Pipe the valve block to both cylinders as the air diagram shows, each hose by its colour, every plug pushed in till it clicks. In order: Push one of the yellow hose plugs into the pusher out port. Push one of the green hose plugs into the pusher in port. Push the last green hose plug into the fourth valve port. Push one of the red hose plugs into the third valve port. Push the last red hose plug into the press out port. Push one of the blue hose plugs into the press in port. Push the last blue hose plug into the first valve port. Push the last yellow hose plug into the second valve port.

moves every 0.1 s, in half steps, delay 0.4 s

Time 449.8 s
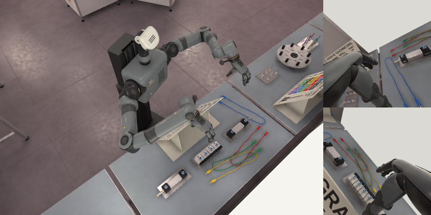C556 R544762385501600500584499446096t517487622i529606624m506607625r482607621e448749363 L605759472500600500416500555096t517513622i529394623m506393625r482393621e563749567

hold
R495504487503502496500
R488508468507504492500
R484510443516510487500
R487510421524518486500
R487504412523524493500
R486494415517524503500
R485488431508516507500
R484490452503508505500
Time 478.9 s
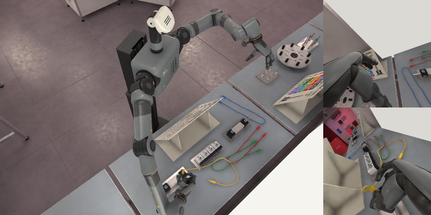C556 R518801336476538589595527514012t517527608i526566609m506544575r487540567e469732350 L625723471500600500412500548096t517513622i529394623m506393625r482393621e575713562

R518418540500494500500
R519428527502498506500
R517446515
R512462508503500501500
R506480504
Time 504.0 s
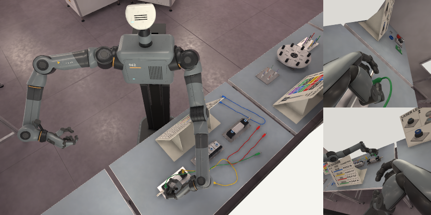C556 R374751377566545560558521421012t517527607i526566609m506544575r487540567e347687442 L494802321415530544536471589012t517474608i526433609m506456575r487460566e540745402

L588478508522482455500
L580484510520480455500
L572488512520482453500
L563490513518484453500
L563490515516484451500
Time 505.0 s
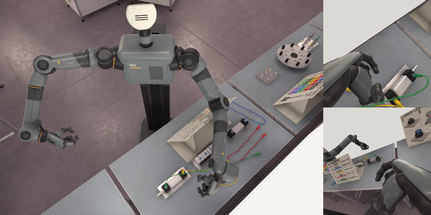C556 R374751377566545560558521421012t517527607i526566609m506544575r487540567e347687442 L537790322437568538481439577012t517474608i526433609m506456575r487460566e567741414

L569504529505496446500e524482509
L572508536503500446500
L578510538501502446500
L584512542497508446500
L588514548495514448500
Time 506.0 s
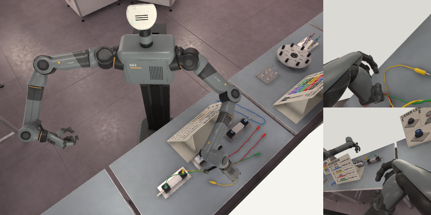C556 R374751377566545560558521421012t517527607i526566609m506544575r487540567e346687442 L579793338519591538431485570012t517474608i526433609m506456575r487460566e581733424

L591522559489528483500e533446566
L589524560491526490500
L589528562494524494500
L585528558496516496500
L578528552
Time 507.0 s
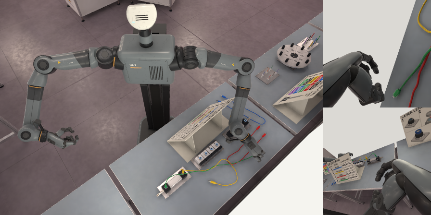C556 R374751377566545560558521421012t517527607i526566609m506544575r487540567e347687442 L629805368560580506465518592012t517474608i526433609m506456575r487460566e598712456

hold
hold
hold
L498512498
L496526498
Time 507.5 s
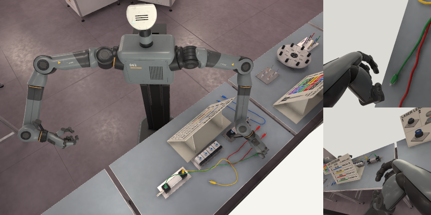C556 R374751377566545560558521421012t517527607i526566609m506544575r487540567e346687442 L637811374560580506466519592012t517474608i526433609m506456575r487460566e598715459

L492536498500502500500e492530494
L490540498
L492538498
L496530500
L500520502
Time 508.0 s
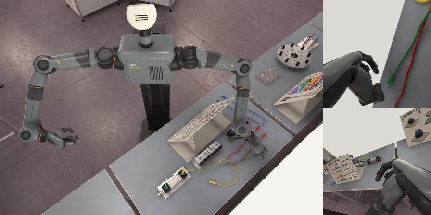C556 R374751377566545560558521421012t517527607i526566609m506544575r487540567e346687442 L636815373560580506466519592012t517474608i526433609m506456575r487460566e597718458

L500514502
hold
hold
hold
Lt502499500i500504499
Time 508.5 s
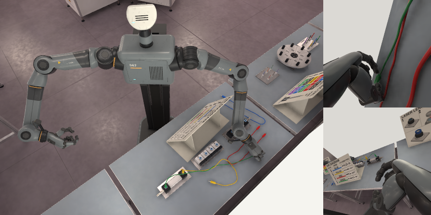C556 R374751377566545560558521421012t517527607i526566609m506544575r487540567e346687442 L635823373560580505467519592012t517474608i526433609m506456575r487460566e595725457

L502502502t501496500i499506499
hold
L502502500i499505500
Lt501497500i499504500
Lt501497500i499505500
Lt501497500i499505500
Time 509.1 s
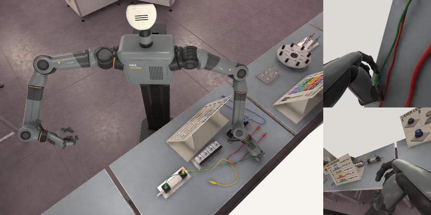C556 R374751377566545560558521421012t517527607i526566609m506544575r487540567e346687442 L635823373560580506466519592010t516472607i525437609m506456575r487460566e595726457

Lt501497500i500505500
Lt501500499i500501499
Lt501498498i500502498m500500498r500500498
Lt501497498i500503498m500500497r500500497
Lm500500497
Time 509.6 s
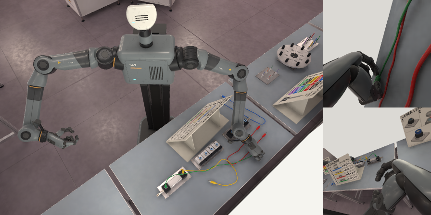C556 R374751377566545560558521421012t517527607i526566609m506544575r487540567e346687442 L635823373560580505467519592003t517469608i525443609m506456575r487460566e595726457

Lm500500497r500500497
Lm500500497r500500497
Lt501497499i500504499m500500497
Lm500500497r500500497
L500496500t501496499m500500497r500499498
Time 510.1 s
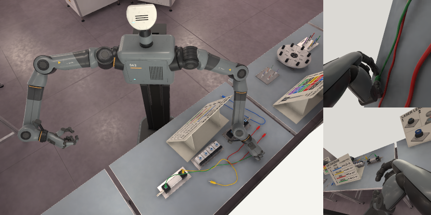C556 R374751377566545560558521421012t517527607i526566609m506544575r487540567e346687442 L635823373560580505467519592001t517468607i525444608m506456572r487460564e595726457

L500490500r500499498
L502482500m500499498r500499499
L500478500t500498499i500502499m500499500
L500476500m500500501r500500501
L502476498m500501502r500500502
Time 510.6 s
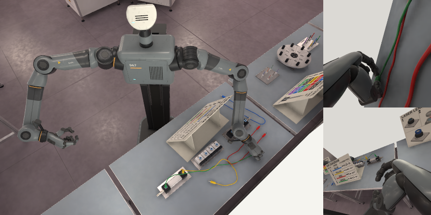C556 R374751377566545560558521421012t517527607i526566609m506544575r487540567e346687442 L635823373560580505467519592001t517468607i525445609m506456567r487459560e595726457

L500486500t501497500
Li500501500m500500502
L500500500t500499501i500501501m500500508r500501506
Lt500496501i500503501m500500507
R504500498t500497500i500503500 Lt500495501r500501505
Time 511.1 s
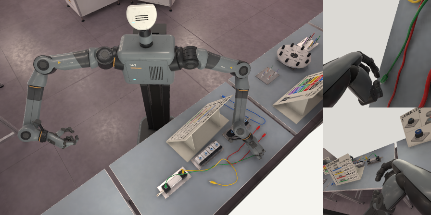C556 R374751377566545560558521421012t517527607i526566609m506544575r487540567e346687442 L635817373560580505467519592000t517467606i525446608m506456567r487458560e596721458

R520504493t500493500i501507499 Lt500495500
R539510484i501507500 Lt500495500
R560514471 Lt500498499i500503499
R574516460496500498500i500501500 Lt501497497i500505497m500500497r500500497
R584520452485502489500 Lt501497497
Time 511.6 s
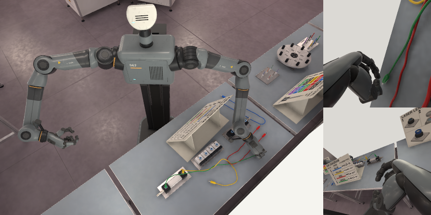C556 R375751377566545560558522421013t517526607i526567609m506544575r487540567e347687442 L635817373560580505467519592000t517462608i524449609m506456575r487460566e597720458

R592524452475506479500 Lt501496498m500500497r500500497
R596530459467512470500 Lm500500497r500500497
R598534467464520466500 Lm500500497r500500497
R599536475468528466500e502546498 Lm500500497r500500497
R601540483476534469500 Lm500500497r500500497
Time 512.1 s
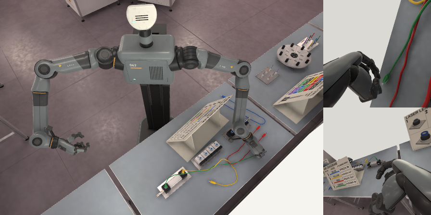C556 R391755368567546558558516420022t517520607i526573609m506544575r487540567e348691436 L635817373560580505467519592000t517461607i524450608m506456572r487460565e597720458

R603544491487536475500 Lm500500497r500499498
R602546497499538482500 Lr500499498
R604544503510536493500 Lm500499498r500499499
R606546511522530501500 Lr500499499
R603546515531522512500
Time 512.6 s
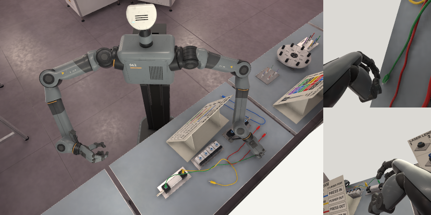C556 R419764358588536531541477412022t517520608i526573609m506544575r487540567e349704433 L635817373560580505467519592000t517460607i524450608m506456568r487460560e596720458

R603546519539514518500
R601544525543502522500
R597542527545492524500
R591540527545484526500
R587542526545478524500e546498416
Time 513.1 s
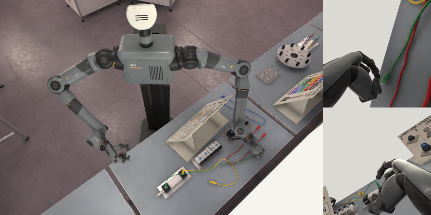C556 R447776358595530509513488402022t517520608i526573609m506544575r487540567e351720436 L635817373560580505467519592000t517460607i524450608m506455565r487458558e596720458

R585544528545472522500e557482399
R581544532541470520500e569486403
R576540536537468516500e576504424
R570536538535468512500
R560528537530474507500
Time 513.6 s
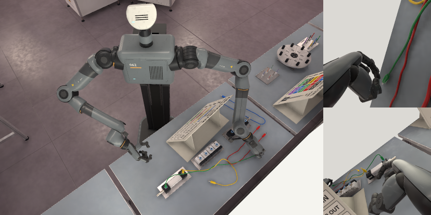C556 R473788366586540533520532407022t517520608i526573609m506544575r487540567e361730427 L635817373560580505467519592000t517460607i524450608m506455565r487458558e597720458

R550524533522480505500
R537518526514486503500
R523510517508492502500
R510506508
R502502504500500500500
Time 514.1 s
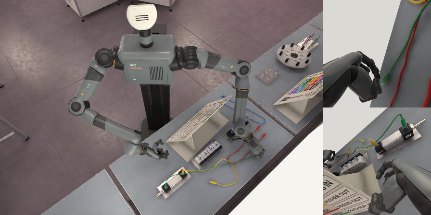C556 R493798377567532567537564433022t517520608i526573609m506544575r487540567e381733408 L635817373560580505467519592000t517460607i524450608m506455565r487458558e597720458

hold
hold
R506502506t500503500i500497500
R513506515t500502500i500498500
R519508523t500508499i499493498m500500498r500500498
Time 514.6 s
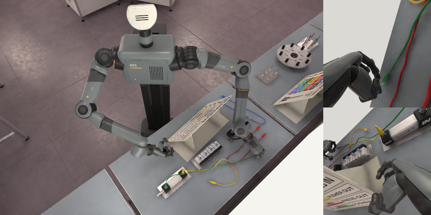C556 R498801382561527574541569441022t517520608i526573609m506544575r487540567e388736406 L635817373560580505467519592000t517460607i524450608m506455565r487458558e597720458

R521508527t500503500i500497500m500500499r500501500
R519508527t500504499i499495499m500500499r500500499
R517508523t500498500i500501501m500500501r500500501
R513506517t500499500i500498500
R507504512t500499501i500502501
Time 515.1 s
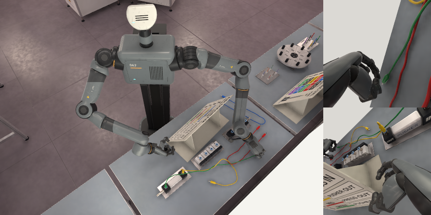C556 R501802384561527574541569440017t517523607i526570608m506544575r487540566e388737407 L635817373560580505467519592000t517460607i524450608m506455565r487458558e597720458

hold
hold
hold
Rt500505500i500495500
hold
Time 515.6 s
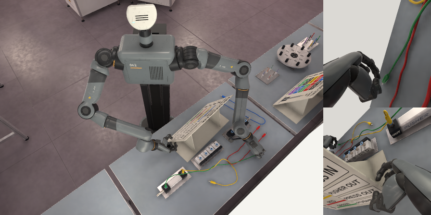C556 R505804390561528574541569440014t517525607i526566608m506544575r487540566e390738407 L635817373560580505467519592000t517460607i524450608m506455565r487458558e597720458

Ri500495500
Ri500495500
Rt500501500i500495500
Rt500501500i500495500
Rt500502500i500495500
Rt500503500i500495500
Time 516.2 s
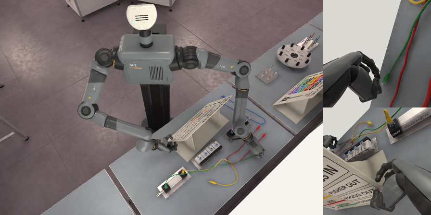C556 R505804390561528574541569440008t517529608i525563609m506544575r487540566e390738407 L635817373560580505467519592000t517460607i524450608m506455565r487458558e597720458

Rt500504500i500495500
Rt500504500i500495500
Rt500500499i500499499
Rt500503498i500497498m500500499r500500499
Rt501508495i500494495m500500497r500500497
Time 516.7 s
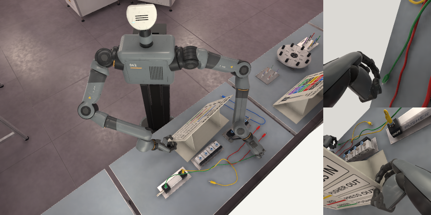C556 R505803390561528574541569440001t518532608i525555609m506544575r487540566e390738407 L635817373560580505467519592000t517460607i524450608m506455565r487458558e597720458

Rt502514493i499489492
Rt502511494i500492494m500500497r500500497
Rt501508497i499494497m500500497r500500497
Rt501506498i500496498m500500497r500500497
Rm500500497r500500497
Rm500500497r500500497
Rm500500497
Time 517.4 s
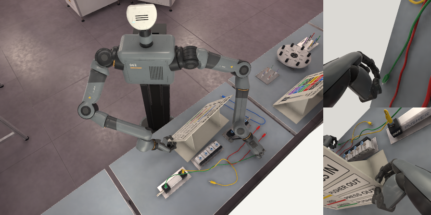C556 R505803390561528574541569440000t517535606i524550607m506544572r487540563e390738407 L635817373560580505467519592000t517460607i524450608m506455565r487458558e597720458

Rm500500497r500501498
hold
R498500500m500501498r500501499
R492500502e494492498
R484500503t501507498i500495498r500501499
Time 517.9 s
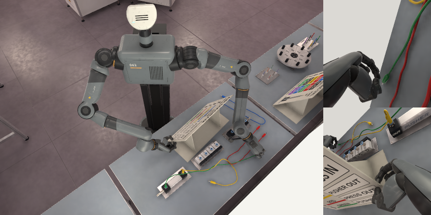C556 R505803390561528574541569440000t517535607i524550607m506544567r487540559e390738407 L635817373560580505467519592000t517460607i524450608m506455565r487458558e597720458

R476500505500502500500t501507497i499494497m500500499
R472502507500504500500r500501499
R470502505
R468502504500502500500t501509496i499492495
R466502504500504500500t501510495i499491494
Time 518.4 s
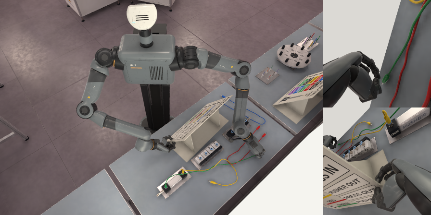C556 R503803390562528574541569440000t517536607i524550608m506545564r487542557e389737407 L635817373560580505467519592000t517460607i524450608m506455565r487458558e596720458

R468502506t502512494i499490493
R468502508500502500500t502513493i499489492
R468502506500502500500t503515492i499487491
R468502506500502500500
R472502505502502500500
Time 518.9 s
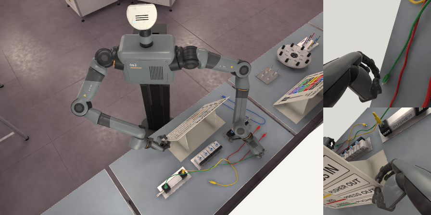C556 R495803392564528571538569438000t517536607i524550608m506545563r486543556e381735410 L635817373560580505467519592000t517460607i524450608m506455565r487458558e596720458

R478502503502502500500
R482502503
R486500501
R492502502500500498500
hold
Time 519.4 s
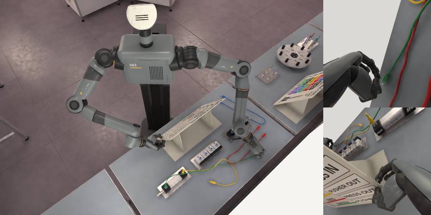C556 R487803393566528570537569437000t517536608i524550608m506545563r486543556e375734414 L635817373560580505467519592000t517460607i524450608m506455565r487458558e596720458

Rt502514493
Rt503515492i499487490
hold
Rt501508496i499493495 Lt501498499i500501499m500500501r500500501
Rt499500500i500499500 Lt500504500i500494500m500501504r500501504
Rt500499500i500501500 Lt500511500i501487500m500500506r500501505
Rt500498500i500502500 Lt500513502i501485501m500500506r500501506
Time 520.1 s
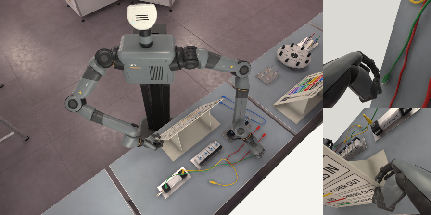C556 R485803393567528569537568437000t517536608i524549608m506545563r486543556e373733415 L635817373560580505467519592000t517460607i524450608m506455565r487458558e597720458

Rt500498500i500503500 Lm500500506r500501505
R500498500t500497500i500503500 Lt500504500
R500498500t500492501i501511500m500499504r500499504 Li500499500
Rt500491501i501514501m500500506r500499505
Rt500494500m500500506r500499505
Rt500500499m500500506r500499505
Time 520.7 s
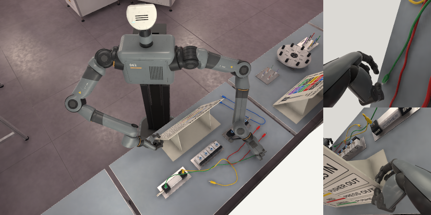C556 R485804393567528569537569437000t517533608i524552608m506545563r486543556e373734415 L635817373560580505467519592011t517473609i526434609m506456573r487460566e596720458

Rm500500505r500499505
Rm500500504r500499504
hold
hold
Rm500500501
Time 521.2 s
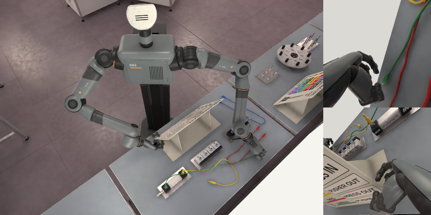C556 R485803393567528569537569437013t517526608i526566609m506544571r487541563e373733416 L635817373560580505467519592012t517473608i526434609m506456575r487460566e597720458

hold
R496498496
R489496487
R479492479
R473490473
R470486464
R466482460e490482496
R466474460
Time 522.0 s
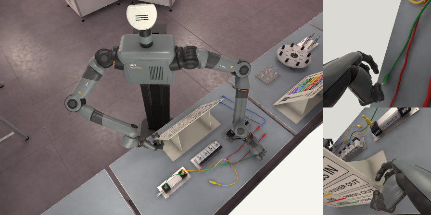C556 R484803392567528569537568437012t517527608i526566609m506544575r487540566e372733416 L635817373560580505467519592012t517473608i526434609m506456575r487460566e597720458

R466466462
R468462466
R471466471
R475470473
R481474477500500500500
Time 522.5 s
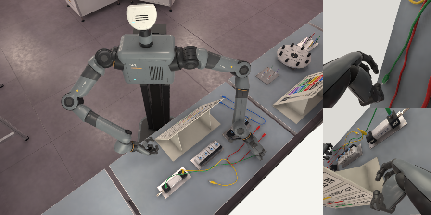C556 R476799383567528569537568437012t517527608i526566609m506544575r487540566e370730415 L635817373560580505467519592012t517473608i526434609m506456575r487460566e597720458

R485480483
R489486487
R492492492
hold
hold
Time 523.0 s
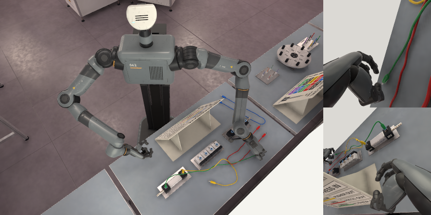C556 R469790375567528569537569437012t517527608i526566609m506544575r487540566e367725416 L635817373560580505467519592012t517473608i526434609m506456575r487460566e597720458

hold
L502512498500498500500
L502524496500496502500
L500528496500496502500
L500524496
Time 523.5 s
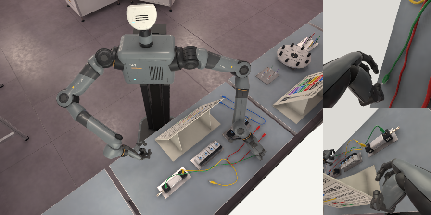C556 R467788373567528569537569437012t517527608i526566609m506544575r487540566e366724416 L635817373560580505467519592012t517473608i526434609m506456575r487460566e597720458

L500520498500498500500
L500512498
L500508500
Lt502501501
hold
